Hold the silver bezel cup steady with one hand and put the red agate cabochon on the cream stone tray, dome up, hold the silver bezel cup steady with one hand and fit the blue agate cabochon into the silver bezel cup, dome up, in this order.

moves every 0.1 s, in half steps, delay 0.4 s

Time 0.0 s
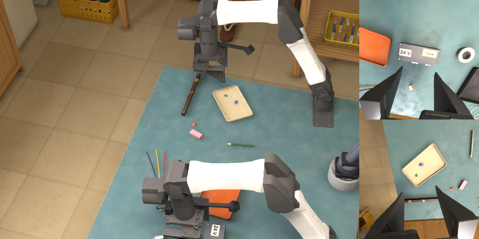C549 R524852608499600500486500401075 L503858461499600500486500401075

hold
R494500494500504500500 L503504517504496500500
R488500484501512502460 L505510544512490497460
R474506469499522503460 L511516580525482494460
R463512454499530503460 L515520615533474489476
R454518446499534503475 L522520636539470483500
R452522445501534502500 L527514641540470478500
R451526446501532502500 L535504643539470472500
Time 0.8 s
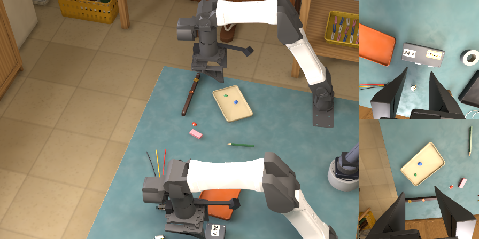C549 R521853605498600500480499402049 L504859468501600508492508401035

R452530447501532502500 L541496641538470466500
R454532446501532502500 L550488640536470459500
R457534449501532502500 L558484635533472454500
R457540451501534502500 L568478632531474446500
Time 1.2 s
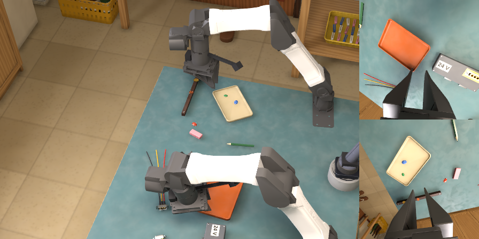C549 R513857595497600500459499409024 L509862494509594533514532406029

R459546455501536502500 L574470623528478441500
R466548462501532502500 L577462612523482437500
R478546476501526502500 L574458600519484435500
R489538486501516502500 L574458588515488432500
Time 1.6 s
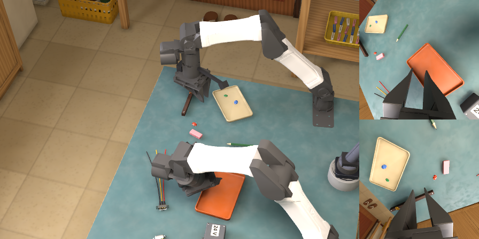C549 R504863586495600502441499419024 L520859520526579556541543420029

R496530493 L574456579511492430500
R499518498 L569460564506498433500
R500510500 L557468547504502441500
L545478531501502455500
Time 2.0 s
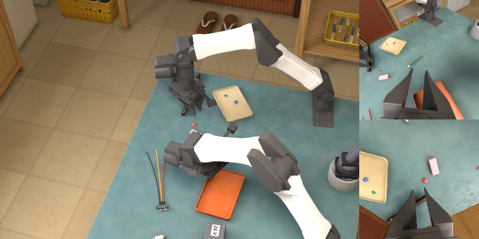C549 R499872580494600503427498431024 L535851541549551570568528432029

L531486521500502469500
L518492510500502481500
L509496504
hold
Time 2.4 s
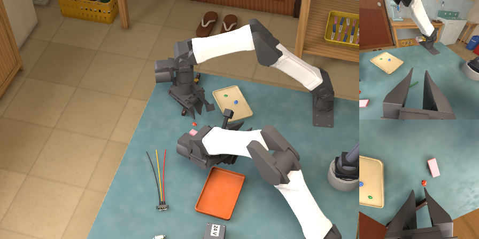C549 R499874580495600503427498431024 L544845550563531571574506433029

hold
R497502499501502502500
R496506493499506503500
R493510485498510504500
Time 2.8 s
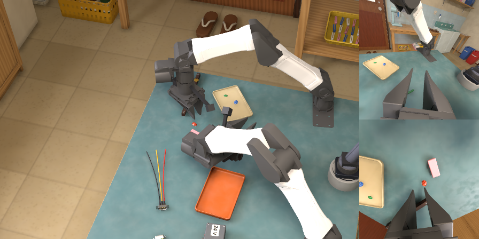C549 R499874580495600503427498431024 L547844551565526571573502432029

R492520484497510502500
R493526485497510502500
R497526490
R500524496
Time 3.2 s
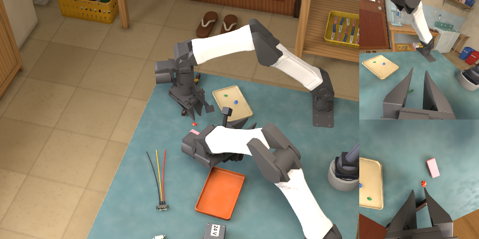C549 R499875579494600503425497434024 L547844551565526571573501432029

R499518498
R497514499
hold
hold
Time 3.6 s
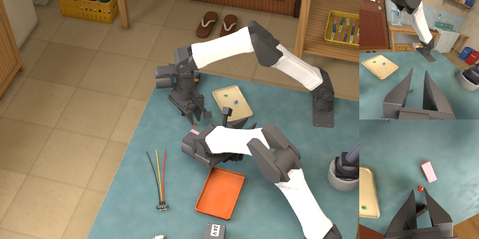C549 R498879577493600502422496437024 L547844551565526571573501432029

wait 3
R499506498500500500488
hold
R500506500
hold
hold
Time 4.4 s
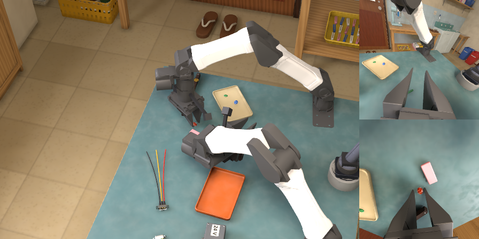C549 R498880577492600502422495437020 L547844551565526571573501432029

hold
R499494498
R502478496500500500500
R514454492498498501500
R529430487498498504500
R550408474495496508500
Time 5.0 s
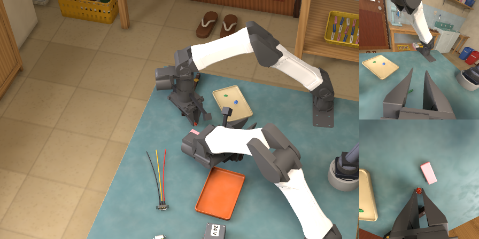C549 R498880577492600502422495437014 L547844551565526571573501432029

R569398463494494509500
R586398457492492510500
R596404454492492510500
R603414450492492510500
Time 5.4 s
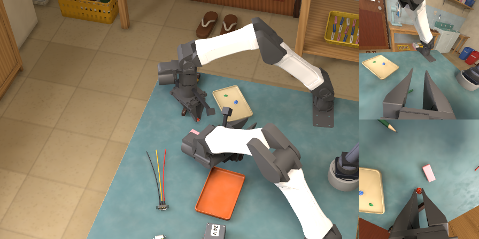C549 R502868574490600500424493436014 L547844551565526571573501432029

R605422446494492509500
R609430444492492510500
R610436445491492508500
R599452452491492508500
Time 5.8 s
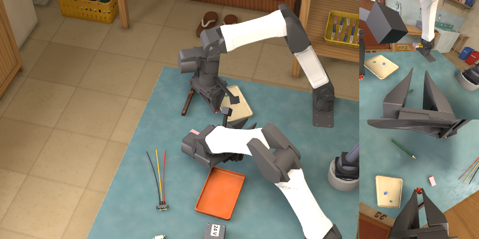C549 R522848564484598494428484432014 L547844551565526571573501432029

R580468463492492510500
R554484474492492510500
R532496483491492508500
R514500489
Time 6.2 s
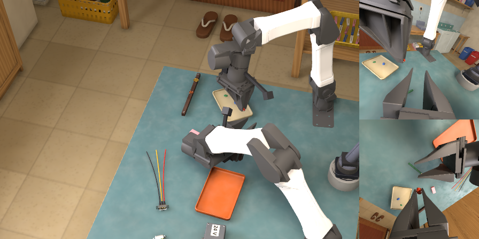C549 R541837554479597488433476430014 L547844551565526571573501432029

hold
hold
hold
hold
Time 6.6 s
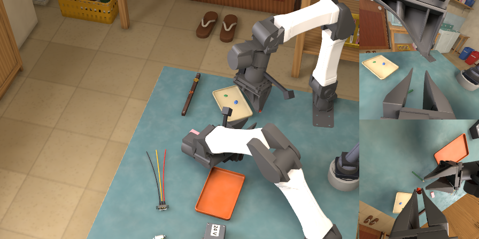C549 R547836551475595483437471428014 L547844551565526571573501432029

R488504491495502499500
R477508486493504497500
R473514482492504495500
R474520483492504495500
R480522486495504499500
R488522491
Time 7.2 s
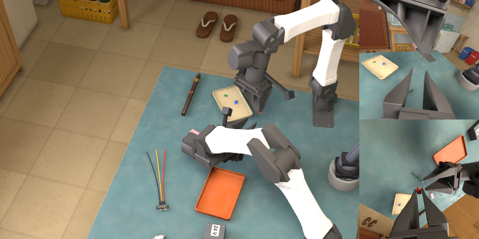C549 R545837550476595481436470429014 L547844551565526571573501432029

R493518497
R496512498
hold
hold
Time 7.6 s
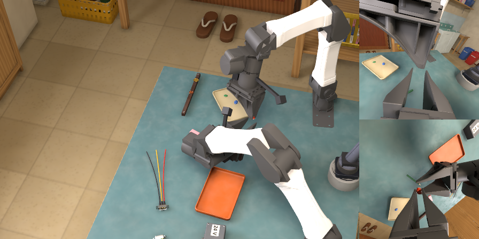C549 R541841548477595479434468432014 L547844551565526571573501432029

R500502500
hold
hold
hold
R499502498500500500500
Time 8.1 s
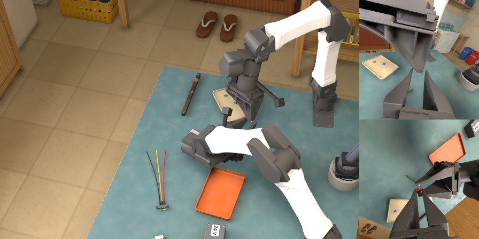C549 R541842547477595479434468432014 L547844551565526571573501432029

R498504497502500499500
hold
hold
hold
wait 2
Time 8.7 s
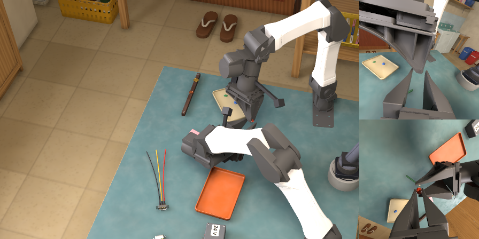C549 R541843547477595479434469432014 L547844551565526571573501432029

R500500500
hold
hold
R500500500
hold
hold
R500500500
hold
hold
hold
R500498500
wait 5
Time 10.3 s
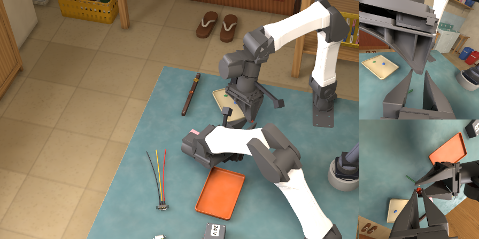C549 R541842547477595479434469431014 L547844551565526571573501432029

L502500499499500498487
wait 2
L500498500
hold
L500498500500500500497
hold
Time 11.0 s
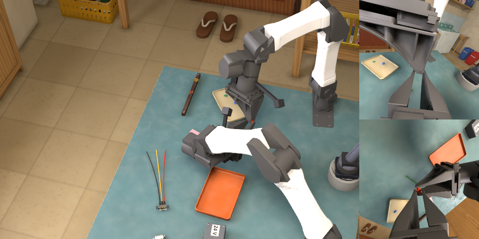C549 R541842547477595479434469431014 L547844551566526571573500432019

hold
R501500502503502501504
hold
R501498502
R502494503500500500500
R503494505
R504496502
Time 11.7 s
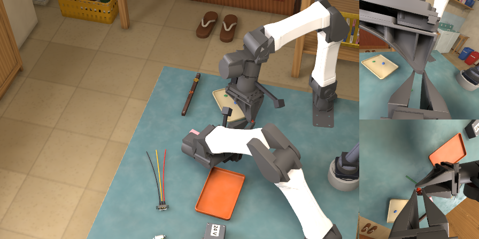C549 R541842547477595480434470432018 L547844551565526571573500432019

hold
hold
hold
hold
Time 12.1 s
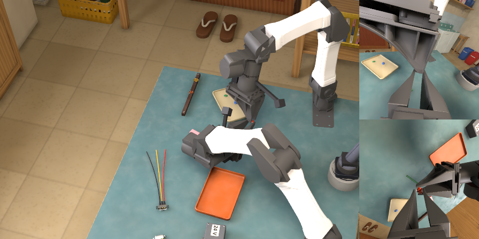C549 R541842547477595480434470432018 L547844551565526571573500432019

hold
hold
R498498501
R497498499
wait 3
R500500500
hold
